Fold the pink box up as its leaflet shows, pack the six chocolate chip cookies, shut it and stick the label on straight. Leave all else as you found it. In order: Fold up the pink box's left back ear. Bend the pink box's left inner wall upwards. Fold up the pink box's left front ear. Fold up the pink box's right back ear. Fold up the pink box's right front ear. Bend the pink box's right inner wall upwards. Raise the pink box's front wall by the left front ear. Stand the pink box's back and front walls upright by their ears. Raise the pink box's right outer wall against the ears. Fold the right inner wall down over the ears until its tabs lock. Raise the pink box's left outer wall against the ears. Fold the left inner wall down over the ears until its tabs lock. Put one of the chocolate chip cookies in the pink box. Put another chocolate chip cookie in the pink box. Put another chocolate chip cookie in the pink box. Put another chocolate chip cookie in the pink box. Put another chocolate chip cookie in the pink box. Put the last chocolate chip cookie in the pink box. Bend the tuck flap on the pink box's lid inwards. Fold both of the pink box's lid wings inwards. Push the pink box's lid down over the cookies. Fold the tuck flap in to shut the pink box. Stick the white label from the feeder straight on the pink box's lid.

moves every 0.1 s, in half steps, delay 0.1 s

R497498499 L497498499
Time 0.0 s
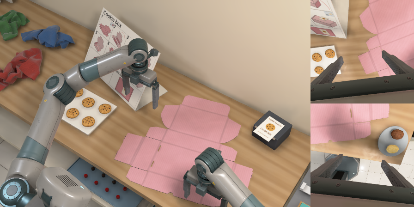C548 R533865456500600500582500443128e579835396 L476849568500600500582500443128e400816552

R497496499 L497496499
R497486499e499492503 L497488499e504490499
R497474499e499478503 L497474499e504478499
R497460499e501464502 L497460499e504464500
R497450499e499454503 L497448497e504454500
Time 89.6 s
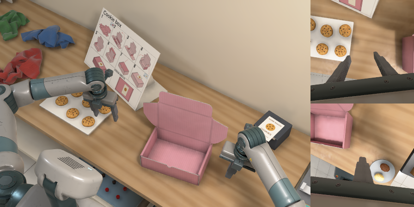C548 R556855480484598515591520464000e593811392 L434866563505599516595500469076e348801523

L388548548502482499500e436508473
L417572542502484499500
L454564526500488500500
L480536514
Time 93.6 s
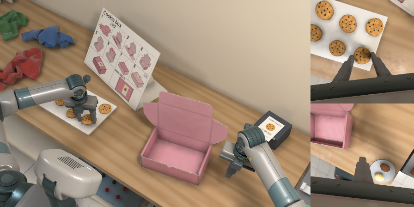C548 R556855480485598515591520464000e593811392 L416880573503598517598500481057e340804519

L586412440500506500500e552474525
L621452440498508501500e591490537
L641482438498508501500e611502540
L646494433500508500500
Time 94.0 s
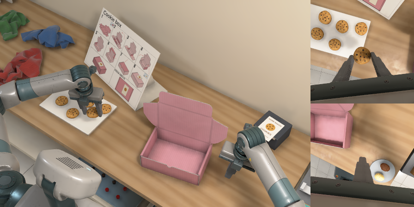C548 R556855480485598515591520463000e593811392 L431866563504598517597500477057e351800524

L643496425500508500500
L641498421500508500500
L643500431499508498500
L647502443499508498500e641510511
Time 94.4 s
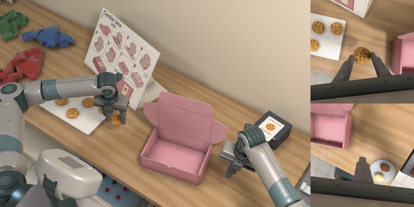C548 R556855480485598515591520464000e593811392 L456865551504598517596500473057e372803529

L650504450499508498500e647502505
L653502451500508500500
L651502448502508499500
L650502444502508499500
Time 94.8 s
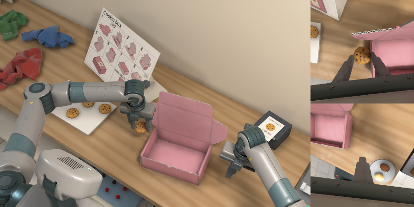C548 R556855480485598515591520463000e593811392 L483866543505599516595500469057e397803529

L646504439501508497500
L645504437501508497500e643504459
L645506437501508497500e644498450
L638504440501508497500
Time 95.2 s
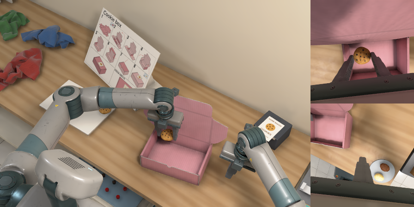C548 R556855480484598515591520464000e593810392 L509867533506599516593500464057e423803522

L595502458
L547500478
hold
hold
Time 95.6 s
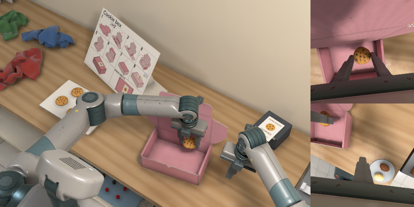C548 R556855480484598515591520463000e593811392 L525868526506599516592500462057e434803517

hold
hold
hold
L497538499
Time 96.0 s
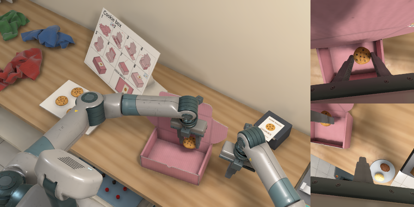C548 R556855480485598515591520464000e593811392 L524868526507598516592500462057e434803517

L496578500
L494610500
L496608501e506558483
L496586500
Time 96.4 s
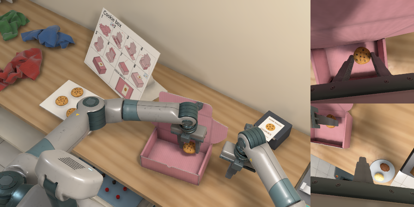C548 R556855480484598515591520464000e593811392 L524881526507599516592500462057e434812515

L497562499
L497534499
L497516499500500500513
hold
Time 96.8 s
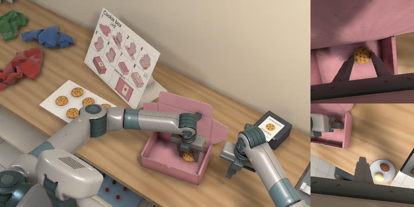C548 R556855480484598515591520464000e593810392 L524892526507598516592500462057e435817514

hold
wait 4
L496498500
L494498500
hold
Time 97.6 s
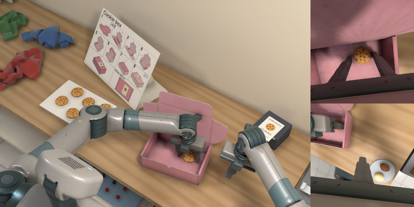C548 R556855480484598515591520464000e593810392 L524893526507599516592500462070e434817514

hold
hold
L497460499
L496420500
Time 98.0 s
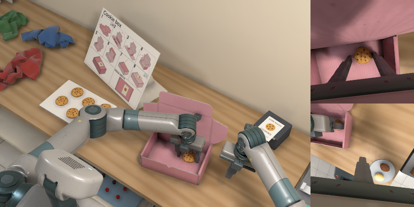C548 R556855480484598515591520464000e593810392 L524892526506599516592500462070e434816514

L491380504
L475370507e480428527
L441390518
L405420531
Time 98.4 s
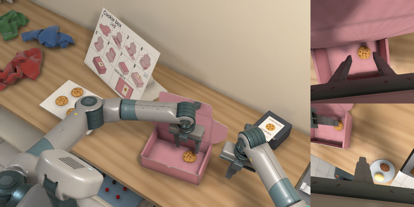C548 R556855480484598515591520464000e593811392 L520871528507598516592500462070e430805519

L372456541
L353478547
L345490547e354500538
L342496546e353496529
